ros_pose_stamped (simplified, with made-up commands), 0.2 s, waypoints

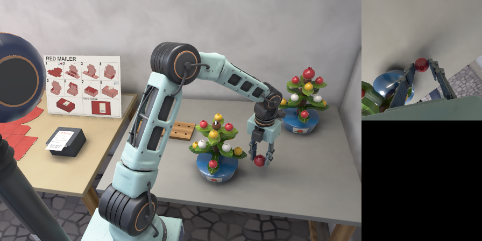R 421 -328 87, 1 -1 -100, -49 -87 0, 44. Base. Camera -312 -261 890, 73 22 -64, 20 -97 -10
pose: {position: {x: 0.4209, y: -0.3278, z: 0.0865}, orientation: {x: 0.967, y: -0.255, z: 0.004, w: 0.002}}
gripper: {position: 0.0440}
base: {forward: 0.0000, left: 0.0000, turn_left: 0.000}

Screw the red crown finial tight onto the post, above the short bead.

pose: {position: {x: 0.4298, y: -0.3290, z: 0.1133}, orientation: {x: 0.984, y: -0.176, z: 0.004, w: 0.004}}
gripper: {position: 0.0341}
base: {forward: -0.0002, left: -0.0001, turn_left: 0.000}
